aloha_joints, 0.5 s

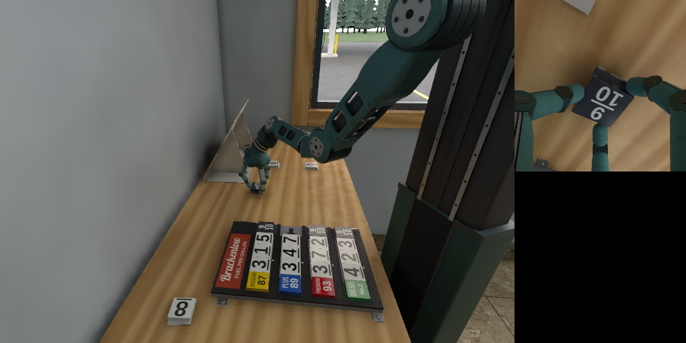R joints 79 28 62 34 -67 120, 229 -478 38, 0 0 -100, -90 44 0, 55, tips 0 -28 151, 35 20 153, -34 20 153. Torso joints 812. Base. Camera 489 392 573, -25 -85 -47, -96 29 -1
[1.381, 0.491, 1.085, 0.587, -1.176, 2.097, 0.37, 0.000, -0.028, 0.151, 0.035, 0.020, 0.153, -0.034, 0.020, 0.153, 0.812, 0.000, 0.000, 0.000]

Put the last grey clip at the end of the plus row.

[1.357, 0.729, 0.766, 0.683, -1.593, 1.302, 0.28, 0.000, -0.023, 0.149, 0.017, 0.010, 0.147, -0.017, 0.010, 0.147, 0.812, 0.000, 0.000, 0.000]
